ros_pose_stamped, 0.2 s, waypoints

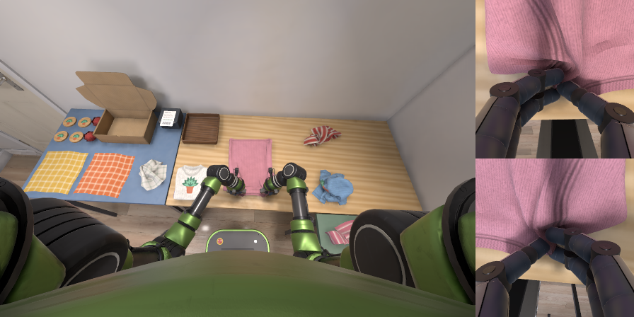R 365 -165 33, 0 0 -100, 18 -98 0, 0, tips 0 -13 145, 12 -1 144, -12 -1 146. L 364 11 31, 0 0 -100, -18 -98 0, 0, tips 0 11 144, 12 1 144, -12 0 145. Base. Head 0 63. Camera 96 -1 942, 45 0 -89, 0 -100 0
right_pose: {position: {x: 0.3646, y: -0.1649, z: 0.0327}, orientation: {x: 0.996, y: 0.088, z: 0.000, w: 0.002}}
right_gripper: {position: 0.0000}
right_thumb: {thumb_x: 0.0000, thumb_y: -0.0126, thumb_z: 0.1446}
right_index: {index_x: 0.0115, index_y: -0.0006, index_z: 0.1441}
right_middle: {middle_x: -0.0115, middle_y: -0.0006, middle_z: 0.1460}
left_pose: {position: {x: 0.3641, y: 0.0108, z: 0.0310}, orientation: {x: -0.996, y: 0.088, z: 0.000, w: 0.000}}
left_gripper: {position: 0.0000}
left_thumb: {thumb_x: 0.0000, thumb_y: 0.0109, thumb_z: 0.1435}
left_index: {index_x: 0.0115, index_y: 0.0007, index_z: 0.1444}
left_middle: {middle_x: -0.0115, middle_y: -0.0002, middle_z: 0.1451}
base: {forward: 0.0000, left: 0.0000, turn_left: 0.000}
head: {pan: 0.001, tilt: 1.099}

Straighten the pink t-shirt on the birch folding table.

right_pose: {position: {x: 0.3717, y: -0.1611, z: 0.0601}, orientation: {x: 0.996, y: 0.088, z: 0.009, w: 0.003}}
right_thumb: {thumb_x: 0.0000, thumb_y: 0.0154, thumb_z: 0.1277}
right_index: {index_x: 0.0115, index_y: -0.0184, index_z: 0.1338}
right_middle: {middle_x: -0.0115, middle_y: -0.0229, middle_z: 0.1318}
left_pose: {position: {x: 0.3701, y: 0.0066, z: 0.0585}, orientation: {x: -0.996, y: 0.088, z: -0.008, w: 0.001}}
left_gripper: {position: 0.0001}
left_thumb: {thumb_x: 0.0000, thumb_y: -0.0155, thumb_z: 0.1286}
left_index: {index_x: 0.0115, index_y: 0.0190, index_z: 0.1335}
left_middle: {middle_x: -0.0115, middle_y: 0.0202, middle_z: 0.1328}
base: {forward: 0.0001, left: 0.0000, turn_left: 0.000}
